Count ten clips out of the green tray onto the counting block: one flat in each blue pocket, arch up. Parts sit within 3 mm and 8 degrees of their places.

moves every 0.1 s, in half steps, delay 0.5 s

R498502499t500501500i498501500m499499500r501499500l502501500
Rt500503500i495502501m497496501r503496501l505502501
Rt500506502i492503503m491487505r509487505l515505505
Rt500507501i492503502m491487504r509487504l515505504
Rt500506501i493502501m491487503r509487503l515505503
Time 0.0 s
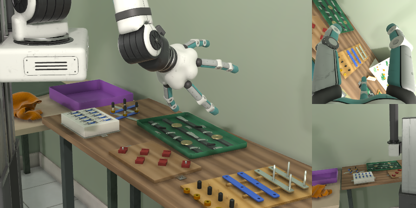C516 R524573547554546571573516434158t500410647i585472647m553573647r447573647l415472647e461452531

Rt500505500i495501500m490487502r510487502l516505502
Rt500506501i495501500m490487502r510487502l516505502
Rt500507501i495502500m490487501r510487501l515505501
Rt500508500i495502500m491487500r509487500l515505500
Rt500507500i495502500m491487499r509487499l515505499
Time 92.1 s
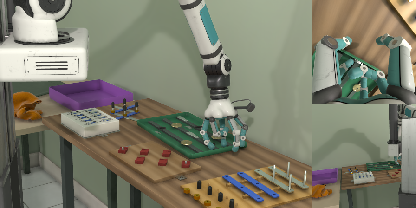C516 R552646631510598482402507481063t500440647i556482646m488483594r477531647l463488646e499501611

R480502484496500499500
R487504489
R494506493
R496506494
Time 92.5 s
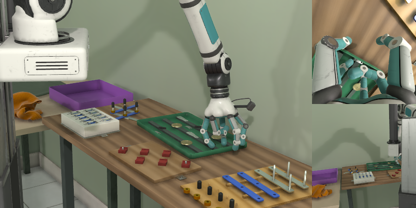C516 R552646630510598482402507481063t500440647i556482646m488483594r477531647l463488646e499500611

R497504497
hold
hold
R499502497
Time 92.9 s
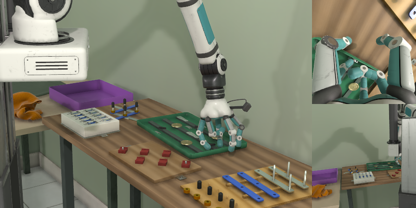C516 R549646628511597480402507481063t500440647i556482646m488483594r477531647l463488646e498499611

R499504497
hold
hold
Rl499500501
Rl498500501
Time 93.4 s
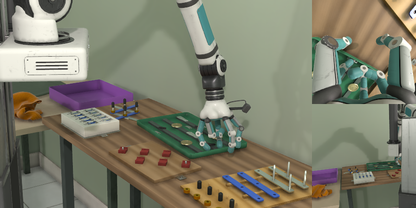C516 R549647628511597480402507481063t500440647i556482646m488483594r477531647l463488646e498499611

Rl497500502
Rl496500502
hold
R498502499l495500501
R497502503l494500500
R496502505
R494502504l493500500
R493502506
R493502506l498500500
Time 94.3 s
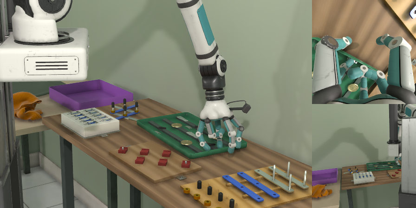C516 R549647628511598481402507481063t500440647i556482646m488483594r477531647l464488647e499499611

R494500504l503500500
Rl508499500
hold
Rl503500500
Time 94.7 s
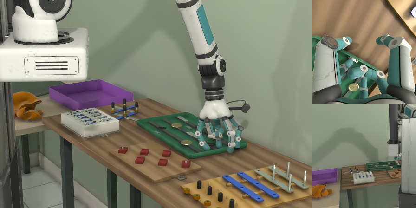C516 R548647629511597480402507481063t500440647i556482646m488483594r477531647l459488647e498500612

Rl499501500
hold
Rl498500500
R497498497
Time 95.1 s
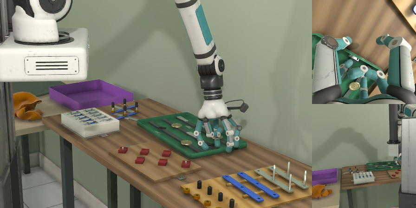C516 R547647630511597480402507481063t500440647i556482646m488483594r477531647l463487647e498500612

R496496492
R498494489
R499496485
R499500485
R498506489
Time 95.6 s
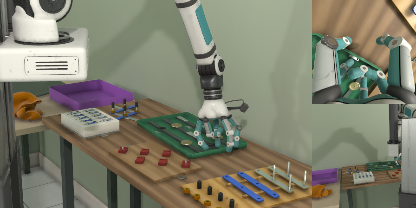C516 R547647630511597480402507481063t500440647i556482646m488483594r477531647l463488647e498499612

R498508495
R499506497
hold
R499502497
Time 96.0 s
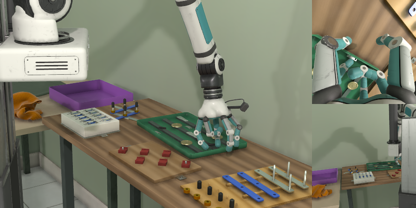C516 R547646628511597480402507481063t500440647i556482646m488483594r477531647l463488647e498498611

hold
Rl498500501
hold
Rl497500501
Rl496500501
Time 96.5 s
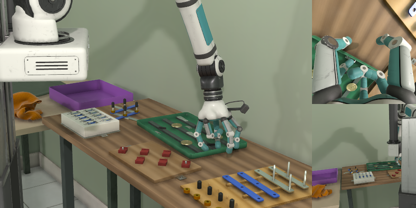C516 R547647627511597481402507481063t500440647i556482646m488483594r477531647l464488647e498499611

R500502500
R504502501l495500501
R508502503l495499501
R511502506l494498501
R512502507l494496502
R512504507l493495502
R512504507
R511504506l493497502
R509504505l494501501
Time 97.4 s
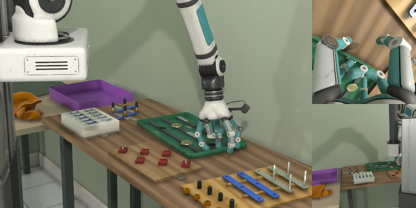C516 R549647628511597480402507481063t500440647i556482646m488483594r477531647l464489646e499500611

R507502505l502503499
Rl505503499
Rl505502499
hold
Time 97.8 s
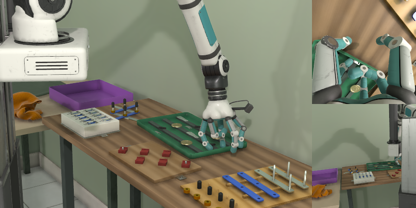C516 R552648630511597480402507481063t500440647i556482646m488483594r477531647l460485648e499502611

Rl502501499
hold
hold
R501478498498496499500
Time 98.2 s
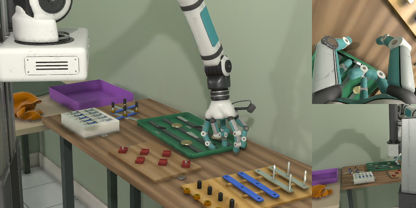C516 R553648631511597480402507481063t500440647i556482646m488483594r477531647l460487647e499503611

R503456499492488499500
R509450505478468501500
R514464509463450501500
R516486514454444502500
R515508516452446504500
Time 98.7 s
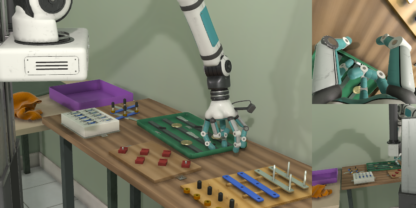C516 R553647631511597480402507480063t500440647i556482646m488483594r477531647l463488646e499501611

R510522514459456502500
R507524511468468501500
R503520503481482499500
R500514500
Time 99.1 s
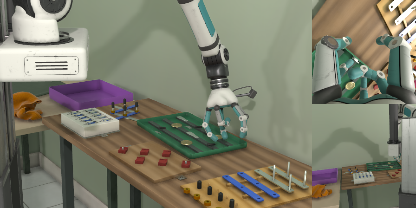C516 R556639632519591463413498450063t500440647i556482646m488483594r477531647l463488646e495502617

hold
R498502499500500500500
hold
hold
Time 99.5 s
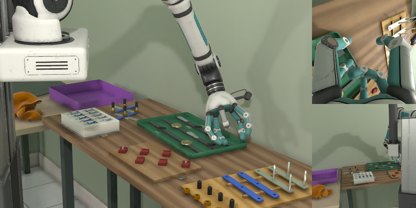C516 R558643635529580448428482433063t500440647i556482646m488483594r477531647l463488646e493514623

hold
R498506495
R498510493
R495508492
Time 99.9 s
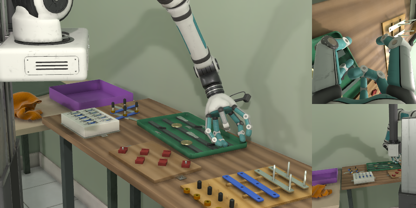C516 R558643635529580447429481433063t500440647i556482646m488483594r477531647l463488646e493515624

R492502493
R486500491
R483500489
R481500489
R481502489
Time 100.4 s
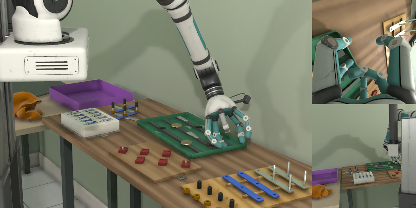C516 R558645634529580447429481433063t500440647i556482646m488483594r477531647l463488646e493515624

R483502489
R481500489l499503501
R483500489l498505501
R483502489l497506501
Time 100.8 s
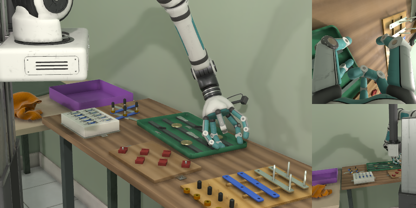C516 R555645632529580447429481433063t500440647i556482646m488483594r477531647l463488646e493513624

R486502491l497506500
R488500491l497505500
Rl496506499
Rl496509499
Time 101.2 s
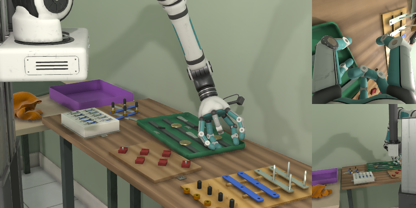C516 R552645631529580447428482433063t500440647i556482646m488483594r477531647l463487647e492511624

Rl496510498
Rl497510499
Rl498510499
hold
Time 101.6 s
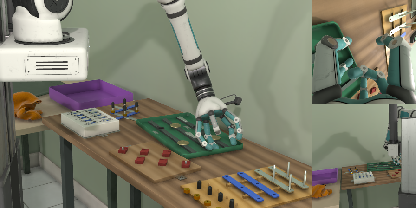C516 R550645630529580448428482433063t500440647i556482646m488483594r477531647l463486647e492509624

Rl499511500
R498500499l499511501
R502498501l500511501
Rl500511500
Rl500510499
R492500493l500508497
R488500491l499507497
R484500490l497507497
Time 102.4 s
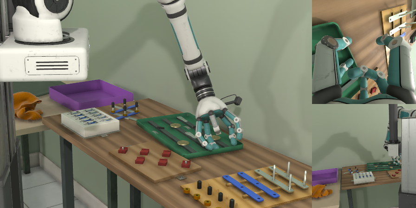C516 R551644630529580447428482433063t500440647i556482646m488483594r477531647l463488648e492510624

R484500492l498509497
R486500493l498510498
Rl499511500
Rl501499502
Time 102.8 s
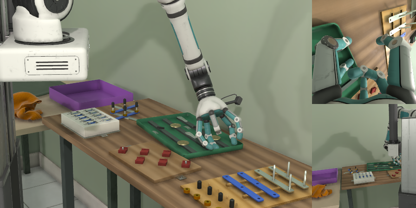C516 R551644630529580448428482433063t500440647i556482646m488483594r477531647l463487647e492509624

Rl501495502
Rl501495501
hold
R497500497
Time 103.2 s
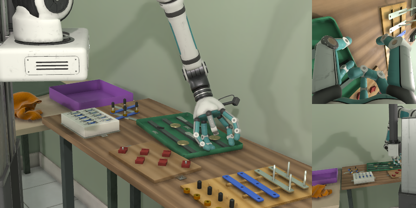C516 R548644629529580447428482433063t500440647i556482646m488483594r477531647l462494645e491508624

R484496492501504498500l500499500
R468492488500508496500
R459492485500510496500
R462496486499512497500
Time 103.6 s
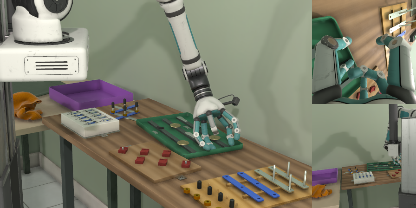C516 R548644629529580447428481433063t500440647i556482646m488483594r477531647l463489646e491509624

R474502488
R488504493501504498500
hold
R496502499500500500500
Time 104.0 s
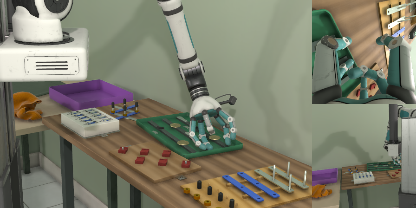C516 R543643627528579446425483436063t500440647i556482646m488483594r477531647l463488646e489506625

hold
R499500497
hold
hold
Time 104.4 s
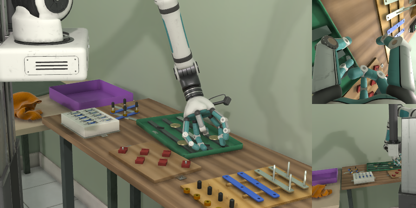C516 R540643626527579445422484439063t500440647i556482646m488483594r477531647l463488646e489505625

Rt500512500r505494501l496499500
Rt500516501r504495501
Rt500516501r504495501l497499500
Rt500515500r505493499
Rt500516499r506493499
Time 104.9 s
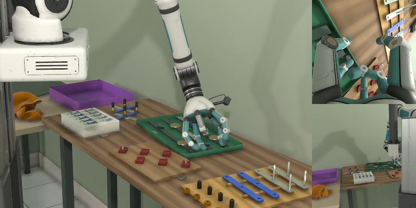C516 R540643626527579445423483439063t500440647i556482646m488483594r477531647l463488646e489505625

Rr505494499
hold
hold
Rr501499500
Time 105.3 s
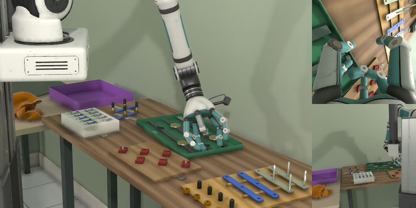C516 R540643626527579445423483439047t500457648i556482646m488483594r481526648l460487647e489505625

hold
hold
R498506495
R498512495
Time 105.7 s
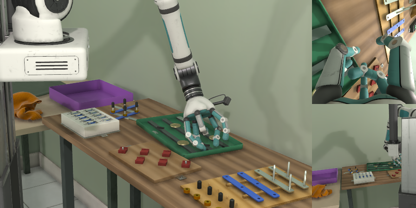C516 R540643626527579445423483439032t500471647i556482646m488483594r487518647l459487647e489505625

R500512496
R499508497
hold
Rl498499501
Rl496498502
Rl495498502
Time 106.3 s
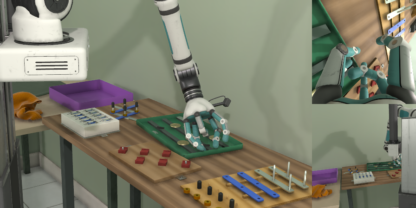C516 R540645625527579445423483439032t500471647i556482646m488483594r487518647l460487646e489506625

Rl493497502
Rl492497502
Rl491496501
R498502499l490496501
R497502503l489496500
R495502509
R494502511
R493504508l492499502
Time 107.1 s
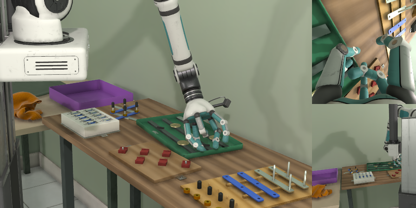C516 R540645625527579445423483439032t500471647i556482646m488483594r487518647l460487647e489506625

R494504504l496500502
Rl499502502
Rl500503502
Rl501503502
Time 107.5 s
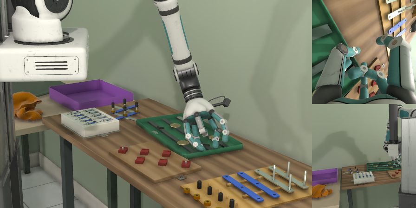C516 R539645627527579445423484439032t500471647i556482646m488483594r487518647l457486646e488506626

Rl500501501
Rl499498500
Rl497496499
R498502499l496494498
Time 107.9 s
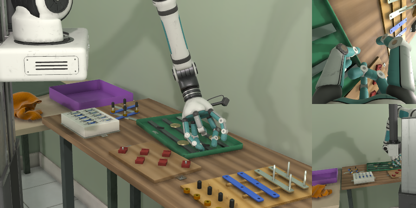C516 R539645628527579445423484439032t500471647i556482646m488483594r487518647l459487647e488507626

R497500503l495494498
R495500509l494495498
R493500514l495498500
R493502514l496503502
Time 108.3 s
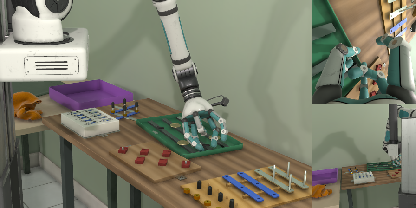C516 R539645628527579445423483439032t500471647i556482646m488483594r487518647l461489648e488507626

R493502512l502508502
R494502511l503510502
Rl504508502
R497498501l503502502
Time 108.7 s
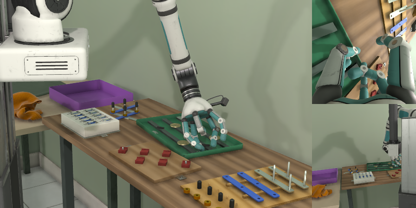C516 R538645629527579445423483439032t500471647i556482646m488483594r487518647l458483645e488507627

R498490499l500496500
R496482499l499494499
R495478502l498495499
R495480507
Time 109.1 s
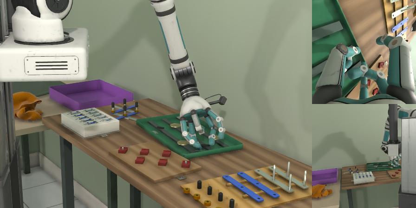C516 R537645632527579445423483439032t500471647i556482646m488483594r487518647l459492647e486508629

R496488505
R497496501
hold
hold
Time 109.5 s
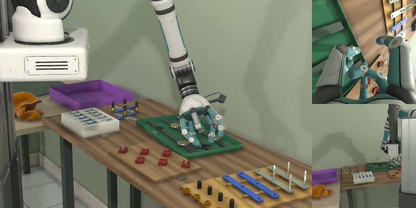C516 R537643633527579445423483439032t500471647i556482646m488483594r487518647l461489647e486506628

Rt500485501r501498500l506502502
Rt500483501
Rt500483501l506502502
Rt500483499l508502500
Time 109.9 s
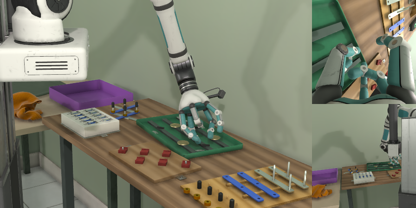C516 R536640634527579445423483439032t500471647i556482646m488483594r487518647l459487647e485504628

Rt500486499l509503500
Rl510503499
Rl510503498
Rl509503498
hold
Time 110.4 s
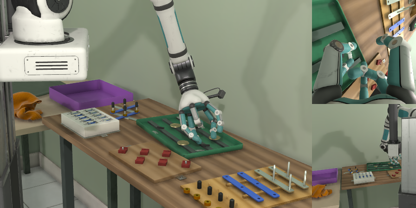C516 R536640634527579445423483439043t500453648i556482646m488483594r488517647l465489649e485504628

Rl503501499
hold
hold
R500500500509486505500
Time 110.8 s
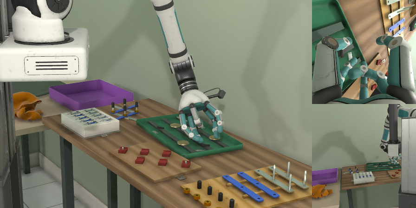C516 R536640634527579445423483439050t500441647i556482646m488483594r488516647l475492648e485504628

R501502503519472513500
R502506505527458519500
R504512506533450521500
R504514506536448518500
R504516506537452516500
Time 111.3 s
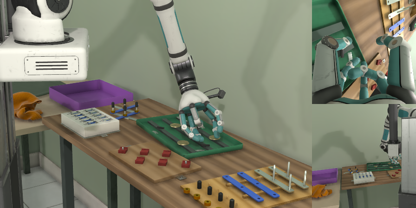C516 R536640634527579445423483438051t500441647i556482646m488483594r488516647l481494647e485503628

R504516506531460514500
R503514503524470509500
R502510501516482504500
R498506499508492501500
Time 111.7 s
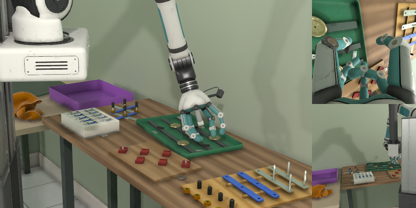C516 R537642636529592472449490415051t500441647i556482646m488483594r488516647l481494647e488493621

R496504499504498501500
R497502497
hold
hold
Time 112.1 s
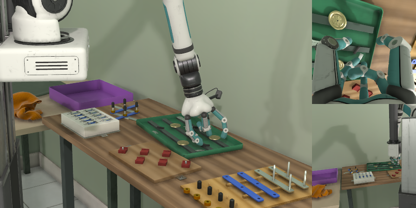C516 R538645638525597499474505404051t500441647i556482646m488483594r488516647l481494647e492491614

hold
R498510495500498500500
R496520492500494500500
R496522492
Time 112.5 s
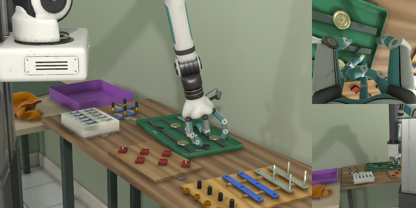C516 R538646639524597501476507403051t500441647i556482646m488483594r488516647l481494647e492491614

R498518495
R497514497
R497510497
hold
hold
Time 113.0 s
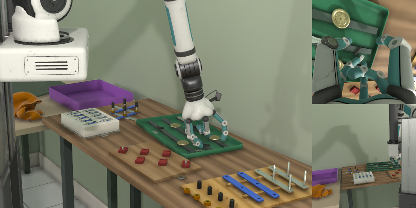C516 R538648638524597502478507403051t500441647i556482646m488483594r488516647l481494647e493493614

hold
hold
Rr501499500l501501500
hold
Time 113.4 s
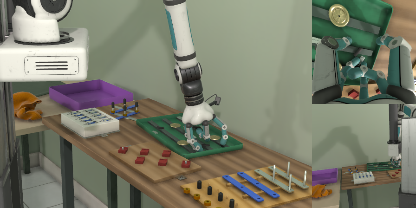C516 R538650638524597502478507403050t500441647i556482646m488483594r488516647l481494647e494495614

Rr502499500
Rl501500500
Rl502500500
Rr501499500
hold
Rr500498500l501500500
Rl501501500
Rr499498500
Rl501502500
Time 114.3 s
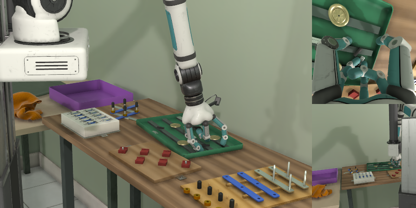C516 R538651638524597502478507403049t500441647i556482646m488483594r490515647l482494647e494495614

hold
hold
R499500497
R499498497
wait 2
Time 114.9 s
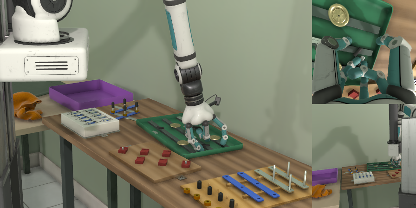C516 R538650638524597502478507403049t500441647i556482646m488483594r490514647l484494647e494495614

hold
R497494497
R497488497
R497480497
